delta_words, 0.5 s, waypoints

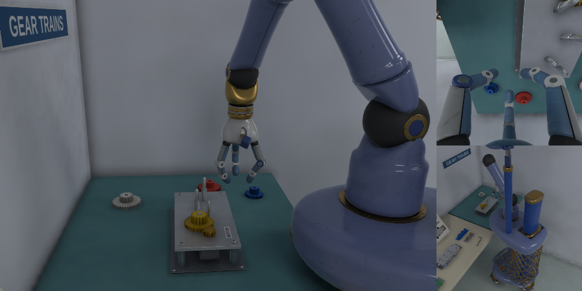R 56 370 884, 0 100 0, -91 0 41, 45, tips 0 -30 147, 26 15 147, -27 15 147. Base. Camera 478, 1 32 95, 100 -2 0

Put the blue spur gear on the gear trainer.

R right 53 down 49 away 100 cw 5 tipright 1 open 1t500500500i500500500m500500500 B500500500
